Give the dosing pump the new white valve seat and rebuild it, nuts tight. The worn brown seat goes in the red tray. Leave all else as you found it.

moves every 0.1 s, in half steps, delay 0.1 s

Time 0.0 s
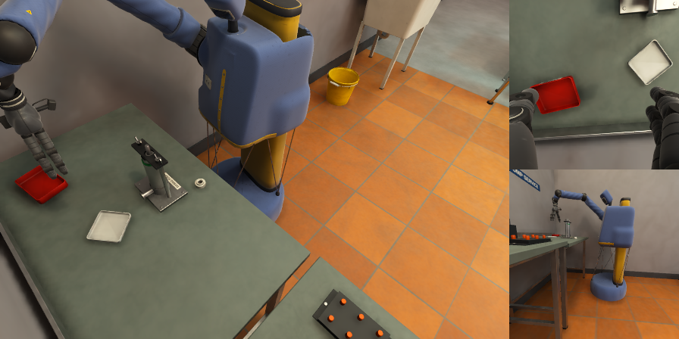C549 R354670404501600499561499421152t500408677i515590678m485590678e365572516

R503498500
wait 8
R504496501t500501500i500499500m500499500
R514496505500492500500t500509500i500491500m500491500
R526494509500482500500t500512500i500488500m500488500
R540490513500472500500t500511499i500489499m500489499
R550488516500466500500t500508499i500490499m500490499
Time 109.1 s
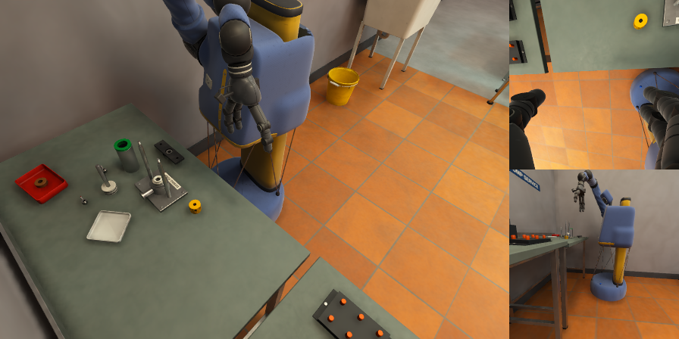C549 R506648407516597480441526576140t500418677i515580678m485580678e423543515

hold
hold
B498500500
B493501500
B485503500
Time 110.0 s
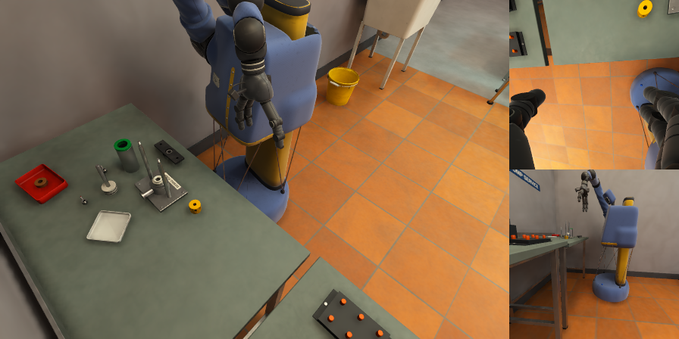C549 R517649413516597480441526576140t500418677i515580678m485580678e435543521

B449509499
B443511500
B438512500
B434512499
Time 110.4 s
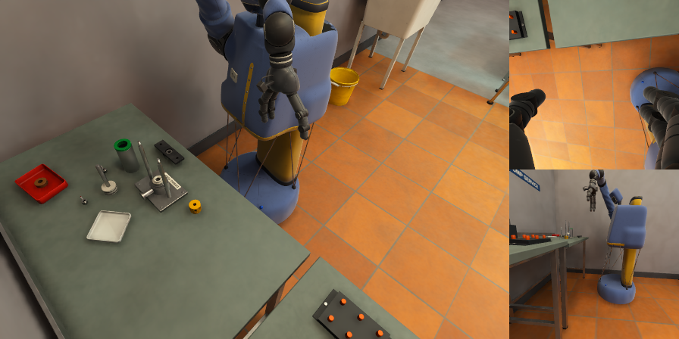C549 R538649424516597480441526576140t500418677i515580678m485580678e455543532

B431513499
B428513499
B427513500
R502498501 B427514500
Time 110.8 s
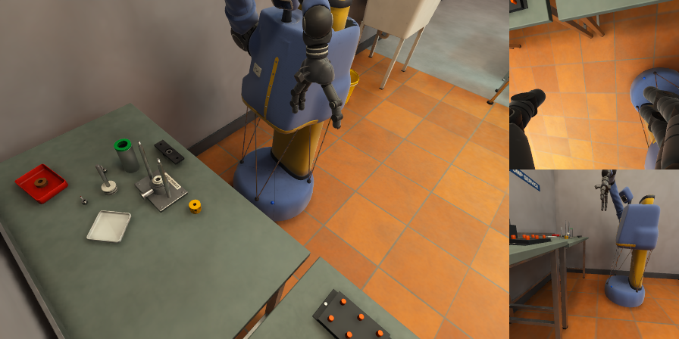C549 R561649436516597480441526577140t500418677i515580678m485580678e475543542

B427514499
B428514499
B430513499
B432513499
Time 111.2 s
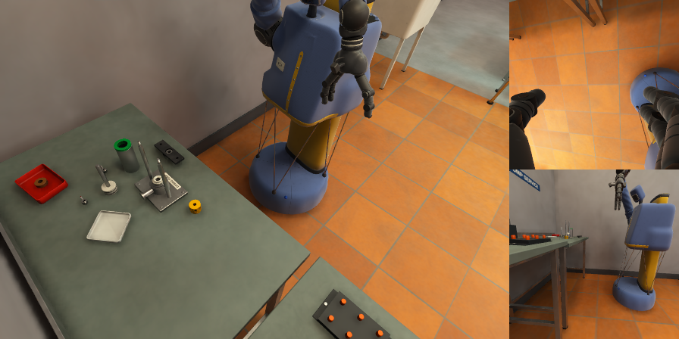C549 R588649449516597480441526577140t500418677i515580678m485580678e502543556

B437512499
B443510500
B448509500
B454508500
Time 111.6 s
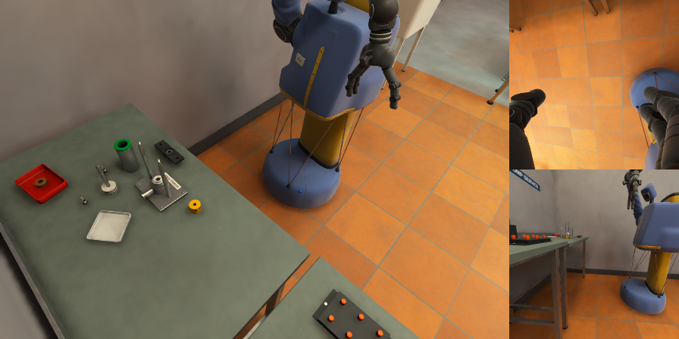C549 R613649462515597480441526577140t500418677i515580678m485580678e531543571

B460508499
B468506499
B476505500
B484503500
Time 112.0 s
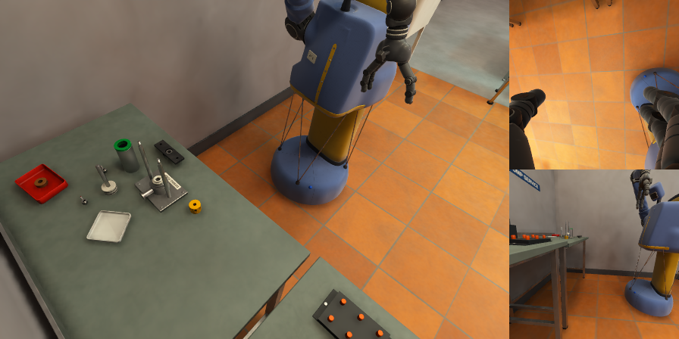C549 R625649468515597479441526577140t500418677i515580678m485580678e541543576

B491502500
hold
hold
hold
